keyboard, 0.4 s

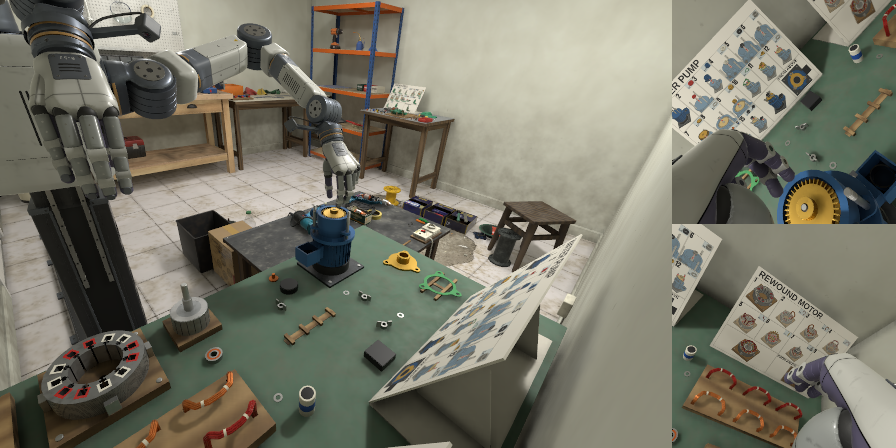R -281 150 389, 1 100 0, 59 0 -81, 96, tips 15 -12 123, 21 106 124, 4 106 125, -13 107 122, -28 104 102. L 18 320 732, 0 100 0, -51 0 86, 38, tips 15 -19 125, 23 -76 127, 6 -67 123, -10 -40 66, -21 -39 59. Base. Camera 537, 3 48 88, 100 -6 0

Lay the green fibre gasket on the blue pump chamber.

L> z34 thumb 1 23 -3 index -6 -20 -4 middle 1 14 -38
